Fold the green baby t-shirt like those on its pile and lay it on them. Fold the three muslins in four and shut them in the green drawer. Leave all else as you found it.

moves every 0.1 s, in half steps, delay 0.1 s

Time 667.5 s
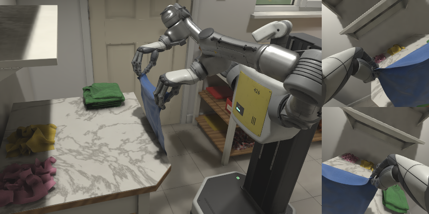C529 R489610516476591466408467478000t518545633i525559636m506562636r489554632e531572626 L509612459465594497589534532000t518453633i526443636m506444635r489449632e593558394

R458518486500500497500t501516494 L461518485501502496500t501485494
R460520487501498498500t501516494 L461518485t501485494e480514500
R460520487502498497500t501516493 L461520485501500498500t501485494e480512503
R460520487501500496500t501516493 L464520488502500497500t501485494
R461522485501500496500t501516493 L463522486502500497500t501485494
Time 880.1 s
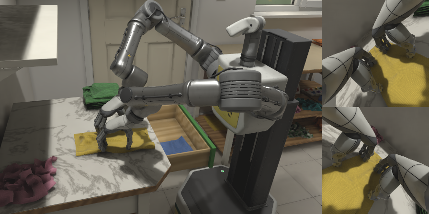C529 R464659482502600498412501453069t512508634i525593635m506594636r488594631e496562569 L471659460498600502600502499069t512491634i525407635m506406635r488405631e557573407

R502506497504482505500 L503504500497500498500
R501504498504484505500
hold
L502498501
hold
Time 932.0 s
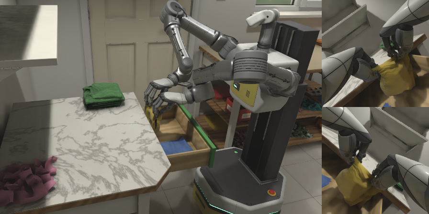C529 R501660545456585470430447453000t518545633i526559636m506562635r489556632e523570632 L508660524447585496584553507000t517456635i526443636m507445635r488448632e580578462

R502510501t501515494 L500510500t502479491
R497512500t501515494 L496512499t502479491
R491512498t501515494e497508490 L492512497t502479491
R490510497t501515494e497508490 L492512497t502479492
R491510496t501515494 L491510496t502479492
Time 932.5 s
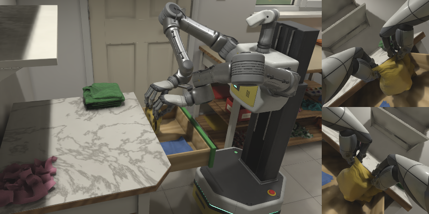C529 R500663545456585471430447453000t518545633i526559636m506562635r489556632e522573631 L508663524447585496584553507000t517456634i526444636m507445635r488448632e579580462

R490510497t501515494 L490510497t502479492
R490510497t501515494 L490510497t502479492
R491510498t501515494 L491510498t502479492
R497510500t501515494 L497508498500500497500t502479492
R503508502501500498500t501515494 L503508500t502479491
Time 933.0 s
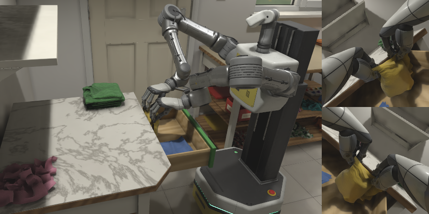C529 R497666544456585471430447453000t518545633i526559636m506562635r489556632e521575630 L505666523447585496585553507000t517456635i526443636m507445635r488448632e578583462

R508508503t501515494 L508508503t502479491
R512510504501500498500t501515494 L514510505501500498500t502479491e492504507
R514510505501500498500t501515494 L514510505t502479492e494502505
R514508505501500498500t501515494 L514508505500500497500t502479492e495502504
R514506505502500497500t501515494 L514506505500500497500t502479492
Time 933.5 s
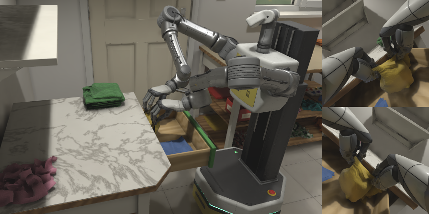C529 R499670545457586472429448452000t518545633i526560636m506562635r489556632e520577629 L507670523449586496586551507000t517456634i526443636m507445635r488448632e576584463

R516504505t501515494 L515504507500500497500t502479492
R516504505502500497500t501515494 L516504505501500496500t502479492
R515506507t501515494 L516504505t502479491
R514506505502500497500t501515494 L514504505501500496500t502479491
R514506505502500497500t501515494 L514506505499500494500t502479491
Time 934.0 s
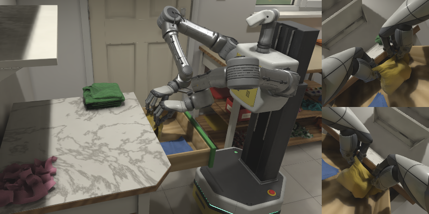C529 R503671546459587473428451451000t518545633i526560636m506562635r489556632e520577628 L510671524451587496587549507000t517456635i526443636m507445635r488448632e576584463

R513506503504500495500t501515494 L512506504499500494500t502479492
R512506504504500495500t501515494 L514506505499500494500t502479492
R512506504504500495500t501515494 L514506505500500493500t502479492
R514506505502500494500t501515494 L514506505500500493500t502479492
R512506504502500494500t501515494 L512506504t502479492
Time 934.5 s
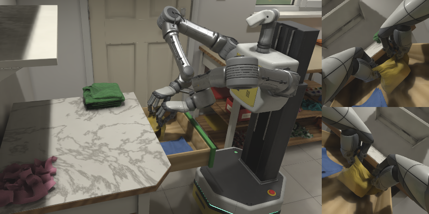C529 R506673547462589476426455450000t518545633i526560636m506562635r489556632e520577627 L513673525456590496589544507000t517456635i526443636m507445635r488448632e575584464

R511506506504500495500t501515494 L509506504501500496500t502479491
R508506503t501515494 L508506503501500496500t502479491
R506502502501500498500t501515494 Lt502479491
R504500501501500498500t501515494 L504500501t502479492
Rt501515494 Lt502479492
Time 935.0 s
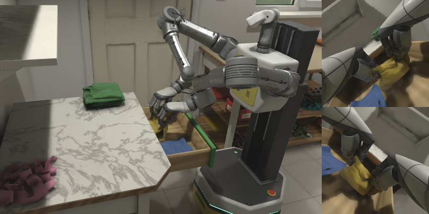C529 R508675548466591477424459449000t518545633i526560636m506562635r489556632e520577627 L515675526460591497591541508000t517456634i526443636m507445635r488448632e575584464

Rt501515494 Lt502479492
Rt501515494 Lt502479492
Rt501515494 Lt502479492
R502500501t501515494 L502500501500500497500t502479491
R503500502501500498500t501515494 L503502502t502479491
R508504503502500497500t501515494 L508504503501502496500t502479491
R510506503503498492500t501515494 L512506504500502493500t502479492
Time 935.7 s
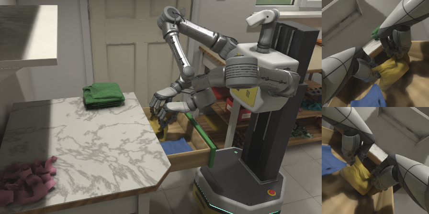C529 R508676548467592478424460449000t518545633i526559636m506562635r489556632e520577627 L516676526461592497592539507000t517456634i526443636m507445635r488448632e575584464

R515508504504498491500t501515494 L514508505500502490500t502479492
R514510505506498489500t501515494 L512510507501502488500t502479492
R515512507507498490500t501515494 L515514507501502488500t502479492
R515512504507496490500t501515494 L516514505501502488500t502479492
R515514504507496490500t501515494 L515514504501502486500t502479491
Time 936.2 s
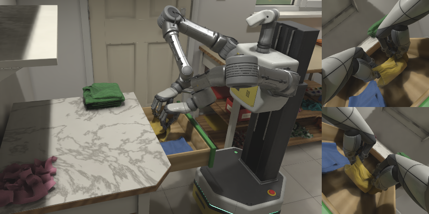C529 R511679549474595482422468446000t518545633i526559636m506562635r489556632e520576627 L519678528468595498595532506000t517456635i526443636m507445635r488448632e575583465

R514514505507498488500t501515494 L514514505501502486500t502479491
R514514505510498487500t501515494e504492491 L514516505501502486500t502479491
R514514505509498489500t501515494e506492489 L514516505501502486500t502479492
R513516503509496489500t501515494 L512514504501502486500t502479492
R512516504509496489500t501515494 L512514504501504486500t502479492
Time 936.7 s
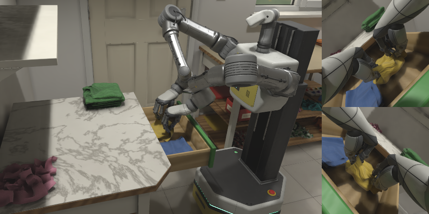C529 R516683550485598489421481442000t518545633i526560636m506562635r489556632e521574625 L523683529482598499598518504000t517456634i526443636m507445635r488448632e575582466

R512516504509498489500t501515494 L512516504501504486500t502479492
R512516504508498486500t501515494 L512516504501504486500t502479491
R512516504508498486500t501515494 L510516503501504483500t502479491
R509516504508498486500t501515494 L509516504501504483500t502479491e493492512
R510516503508498486500t501515494 L509516504502502484500t502479492
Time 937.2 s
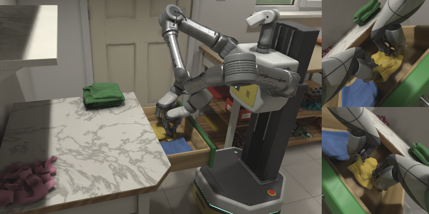C529 R518688551495600495421493439000t518545633i526560636m506562635r489556632e522574623 L526688530494600500600506501000t517456634i526443636m507445636r488448632e574582467

R509514502507498488500t501515494 L509514504503502487500t502479492
R508510503504498491500t501515494 L508510503501502488500t502479492
R506506502505498494500t501515494 L506506502500502493500t502479491
R503502502t501515494 Lt502479491
Rt501515494 L503500500t502479491
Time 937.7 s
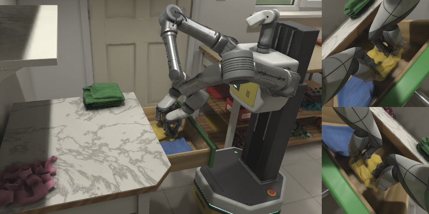C529 R521691552505600502422505438000t518545633i526560636m506562635r489556632e522573621 L528691531505600502600495499000t517456634i526443636m507445636r488448632e573581469

Rt501515494 Lt502479492
Rt501515494 Lt502479492
Rt501515494 Lt502479492
Rt501515494 Lt502479491
Rt501515494 Lt502479491
R503498502498500499500t501512495i497490496r500501500 L503498500t502482493i497512495m500506497r500499500
Rt500504499i498496498m500498499r500503500 L506498499501502498500t501490497i498507497m500503498r500497500
R505498504501500498500t499494501i499503499m500502500r500508499 L507498500t500500499i499498499m500496499r500492500
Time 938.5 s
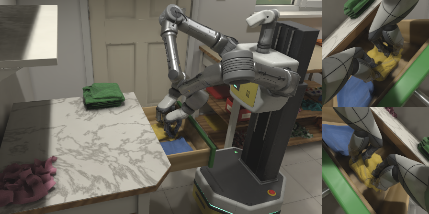C529 R521691552505600502422505438000t518545633i526560636m506561635r489556632e522573621 L528691530505600502600495499000t517456634i526443636m507445636r488448632e573581469

R505498504501500498500t499494502i500502500m500500501r500506500 L507496500500500497500t500502500m500498500r500496500
R506496505500500497500t498490502i500505500m500504501r500507500 L507496500500500497500t499504500i498498499m500496500r500494500
R506496505501500496500t499496501i500502501m500501501r500502500 L507496500501500496500i499499499m500498500r500498500
R506496505501500496500t499495500i500504500m500504500r500504500 L509496502t499504500i499496500m500495500r500494500
R506494505501500496500t500500499i500501500m500500499r501500500 L509494502502500497500t500501500i500499500m500498500r500498500
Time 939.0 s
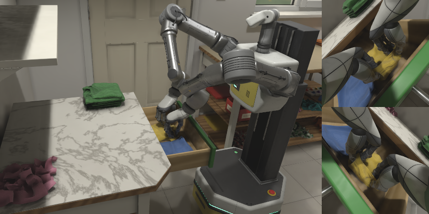C529 R522691553508600502422507438011t516536635i525564635m506564636r489564631e522573622 L530691530508600502600492499002t517459634i525440635m507441635r488441632e574580468

R508492506501500496500t500498500i500503500m500503500r500503500 L509492502502500494500t499504500i500496500m500496500r500495500
R509488504502500494500t500500499i500501500m500501500r500501500 L509488502502500494500t500501500i501499500m500499500r500499500
R510484503t499496500i500503500m500504500r500504500e511480496 L510484503501500496500t499504500i500496500m500496500r500496500
R509480504502500497500t500499500i501500500m500501500r500501500 L512480504t500501500i500499500m500499500r500499500
R509474504501500498500t499496500i500503500m500503500r500504500 L510474503t499504500i500496500m500496500r500496500
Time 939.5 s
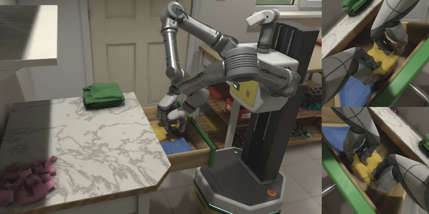C529 R524689554512599503422511438016t516535634i525567635m506567635r489567631e524569622 L532689531512599504599488499010t516462634i525437635m507436635r488436632e575578468

R508466506499500502500t500499500i500501500m500501500r500501500 L508466503t500501500i500499500m500499500r500499500
R505458504498500506500t499496500i500505500m500504500r500504500 L504458501499500504500t499504500i500496500m500496500r500496500
R499452504497500510500t500499500i500501500m500501500r500501500 L501452498497500510500t500501500i500499500m500499500r500499500e522468501
R492446504496500512500t499496500i500504500m500504500r500504500 L495446494496500512500t499504500i500496500m500496500r500496500e524464501
R486440505496500512500t500499500i500501500m500501500r500501500 L490440490495500514500t500501500i500499500m500499500r500499500e528464499
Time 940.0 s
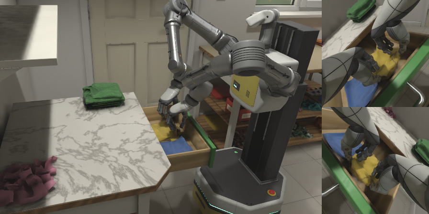C529 R524678555507600502422507438024t515531634i525571635m506571635r489572631e529560627 L533678531507600503600493499018t516467634i525432635m507432635r488432632e582569468

R482440501495502514500t499496500i500504500m500504500r500504500 L487440487495498514500t499504500i500496500m500496500r500496500
R481444495495504514500t500499500i500501500m500501500r500501500 L486444482497498513500t500501500i500499500m500499500r500499500
R477448490493506512500t499496500i500504500m500504500r500503500 L483446472497496513500t499504500i500496500m500496500r500496500
R474448485493508512500t500499500i500501500m500501500r500501500e519478505 L482448458499494514500t500501500i500499500m500499500r500499500
R470450480491508511500t499497500i500503500m500503500r500503500e517480501 L480450444499492514500t499504500i500496500m500496500r500496500
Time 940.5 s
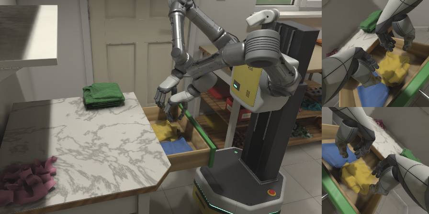C529 R519665554497600497420496440031t515527634i525574636m506574635r489575631e534554631 L529665526497600500600503500025t515470634i525429635m507429635r488428632e589563465

R467452474493508510500t500499500i500501500m500501500r500501500 L478454433499494514500t500501500i500499500m500499500r500499500
R465458473494506511500t500498500i500502500m500502500r500502500 L478458430499494512500t499504500i500496500m500496500r500496500
R467464474494506511500 L478464433500494510500t499504500i500496500m500496500r500497500e549500469
R475474481494506508500 L485472448498496509500i500497500
R483482487 L490480464500498507500
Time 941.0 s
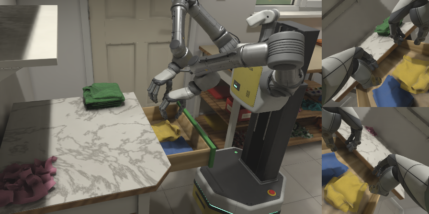C529 R510654547488599492417485446036t514525634i525577636m506577635r489578631e537550630 L522654510486599499599514506034t514474634i525424635m507424635r488423632e604562456

R492490494498502503500 L496490482
hold
hold
hold
hold
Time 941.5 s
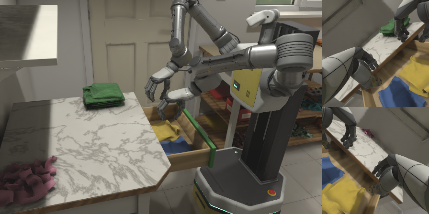C529 R507652545485598490417482448037t514524634i525578636m506578635r489578631e538550630 L521652504483599499598517507038t514476634i525423635m507422635r488422632e608562453

R505502504501498498500 L503502510
R508506506502498497500i500499500m500499500r500499500 L507508518500500497500t500499500m499501500
R514516511504498495500 L510516533500500493500
R519524515503496492500t500501500i500498500m500498500r500498500 L513524545501502488500t500498500i500501500r500501500
R525530517506494489500t500504500i500498500r500499500 L516530555501504486500t500496499
